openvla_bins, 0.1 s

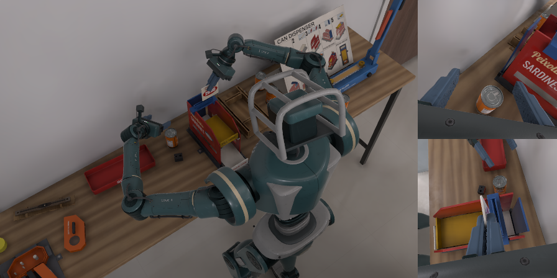R 1 -207 1711, -48 75 45, -57 -66 49, 2. L -208 -76 1778, 40 -29 87, 90 30 -31, 81. Base. Camera 1582, -4 -58 -82

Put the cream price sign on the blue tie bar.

124 131 132 128 128 128 1 127 143 133 133 132 134 187 128 128 128
